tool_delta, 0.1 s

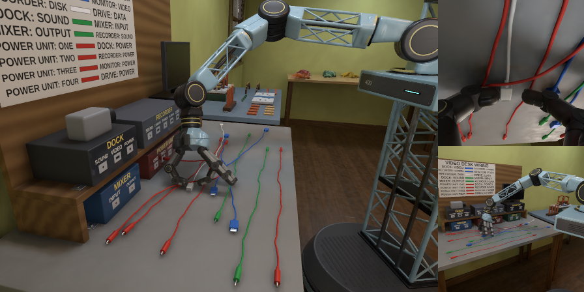R -72 410 740, 5 92 -40, 99 -10 -10, 29, tips 0 -27 158, 30 125 156, 0 25 160, -30 123 159. Camera 421, 1 35 94, 100 -2 0

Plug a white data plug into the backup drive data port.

R519499493501499503501t500500500i500500500m500500500r500502498
